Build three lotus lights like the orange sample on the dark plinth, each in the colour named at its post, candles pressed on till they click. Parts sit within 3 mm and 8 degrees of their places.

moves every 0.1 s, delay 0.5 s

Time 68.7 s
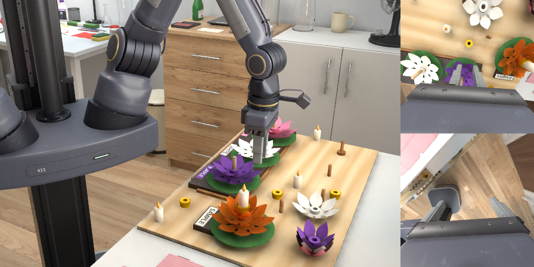C525 R371580383500600500412500452110e351495454 L538624477500600501460500408026e502502506

L519512487
L510506494
L503501499
hold
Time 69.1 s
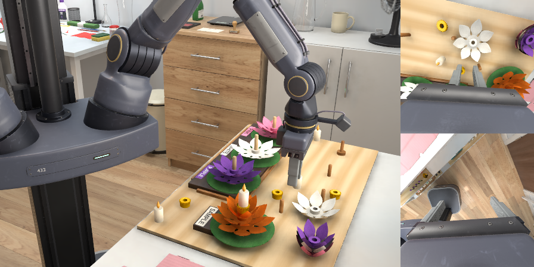C525 R371580383500600500412500452110e351495454 L556631465499600501460500408026e512515494

hold
L499508501
L499517501
L499520501
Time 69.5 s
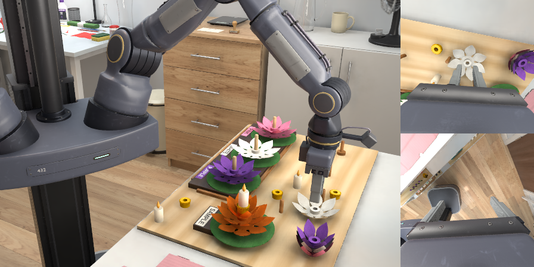C525 R371580383500600500412500452110e351495454 L566636458500600501460500408026e518524489

L500516500
L500509500
hold
hold
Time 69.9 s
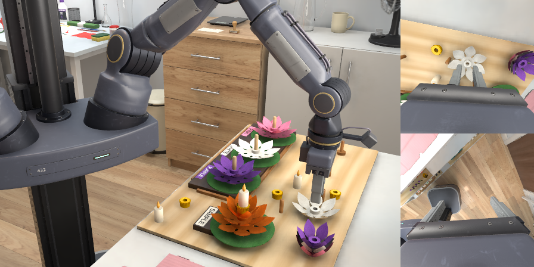C525 R371580383500600500412500452110e351495454 L566637458500600500460500408026e518525489

L499499501500500500492
hold
hold
hold
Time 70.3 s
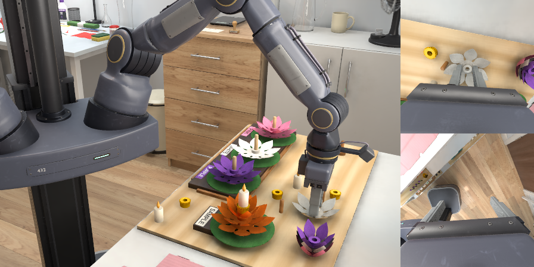C525 R371580383500600500412500452110e351495454 L566644458500600500460500408026e520529487

L500499501500500500496
hold
hold
hold
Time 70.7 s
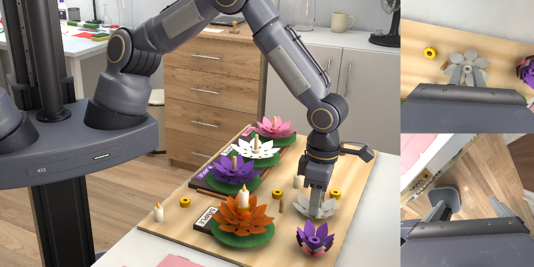C525 R371580383500600500412500452110e351495454 L566644458500600500460500408022e520529487

L499487500
L499473502
L495462511
L490460521500501500500
L484469535
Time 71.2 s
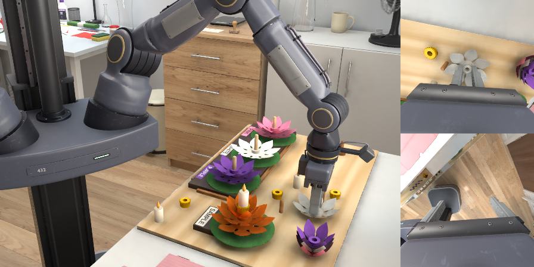C525 R371580383500600500412500452110e351495454 L566644458500600500460500409020e520529487

L480481547500502500500
L478487552500503501500
L477488553500503501500
L477488553
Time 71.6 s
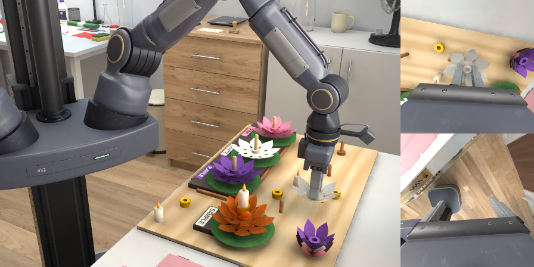C525 R371580383500600500412500452110e351495454 L565633461500600500460500409020e517522491

L478488552501502500500
L477488553501503500500
L477489554500503500500
L478492552500503500500
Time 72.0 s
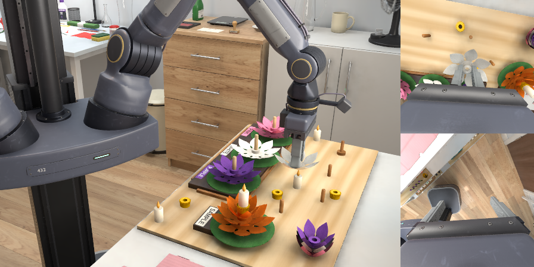C525 R371580383500600500412500452110e351495454 L556624480500600500456500410020e511509504

L480497547
L485508533
L492517517
L497514506
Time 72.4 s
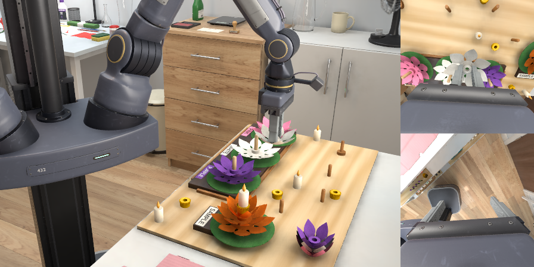C525 R371580383500600500412500452110e351495454 L547620502500600500453500412020e503500520

L499505502500501500500
hold
L500499501500500500500
hold
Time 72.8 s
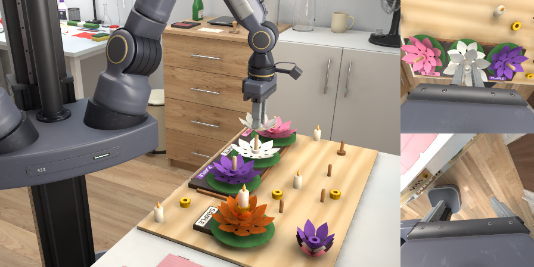C525 R370580383500600500412500452110e351495454 L540621519500600500451500413020e497497531

L500501500
L499503500
L499506501
L499508501
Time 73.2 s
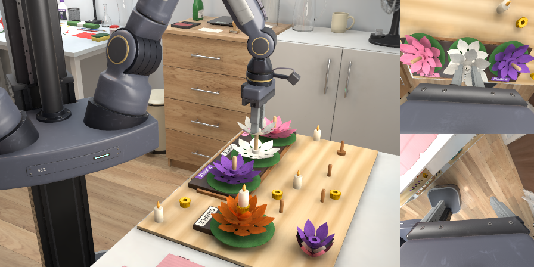C525 R371580383500600500412500452110e351495454 L540623520500600500451500413020e500498529

L499513501
L499517501
L499520501
L500520501
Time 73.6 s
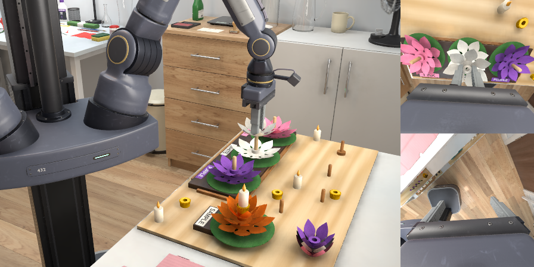C525 R371580383500600500412500452110e351495454 L540624519500600500451500413020e500498529

L499513501
hold
hold
hold
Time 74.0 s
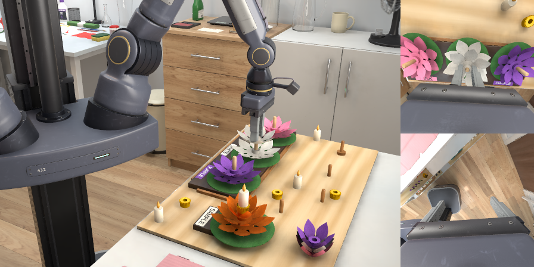C525 R371580383500600500412500452110e351495454 L540632520500600500451500413020e507502525

L500501500500497500500
L500502500500495500510
L500501501500496500506
hold
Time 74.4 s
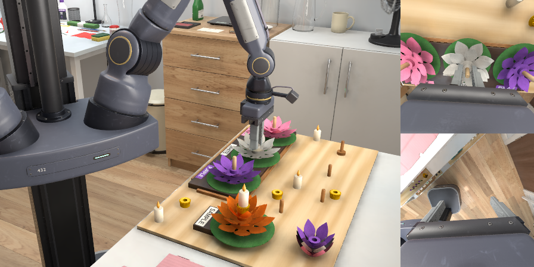C525 R371580383500600500412500452110e351495454 L540635520500600500451500413020e510504524

hold
hold
hold
L499500500
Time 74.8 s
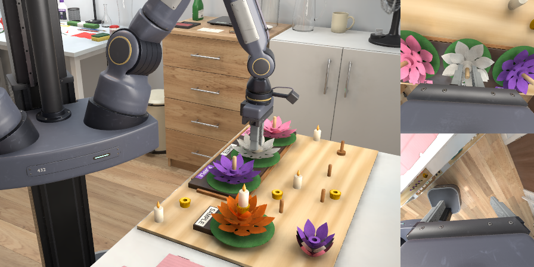C525 R371580383500600500412500452110e351495454 L540636520500600500455500411020e510505524

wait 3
L499488501
L500474500500500500540
L500461496500500500540
L501457490500500500540
L504467475500499500540
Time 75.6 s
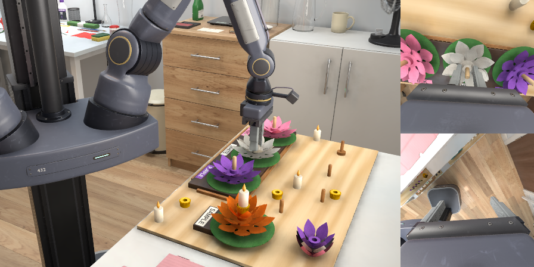C525 R371580383500600500412500452110e351495454 L540636520500600500455500410026e510505523

L508484459500498500540
L510496448500498500500
L510503446500498500500
L510505446500498500500
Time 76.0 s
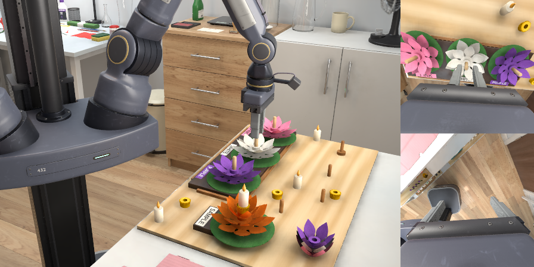C525 R371580383500600500412500452110e351495454 L540624518500600500455500410026e502499527

L510505447499498500500
L509505447499498500500
L509505447499498500500
L509505447500498500500
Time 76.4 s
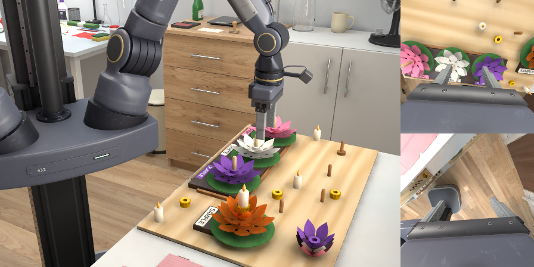C525 R371580383500600500412500452110e351495454 L543618501500600501458501409071e499497524

L510505447500497500500
L510505447
L510505448499498500500
L510505447499498499500
